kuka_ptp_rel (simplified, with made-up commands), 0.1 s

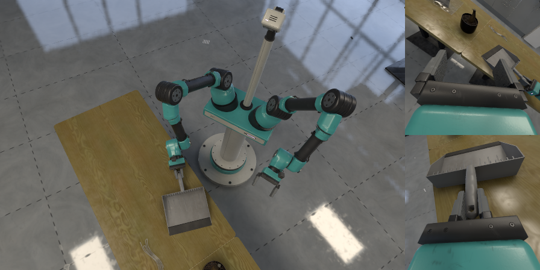R joints 4 55 124 -42 -60 164, 644 -120 48, 69 67 -27, 70 -72 0, 22. L joints 24 17 133 153 43 3, 557 324 271, 94 -5 -35, 1 -99 16, 94. Camera 1162 210 1583, -47 -20 -86, -49 87 7

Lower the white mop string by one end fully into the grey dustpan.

R: PTP_REL {A1 -0.83, A2 -1.63, A3 0.01, A4 0.81, A5 1.81, A6 0.53}
R: GRIP(0.4)
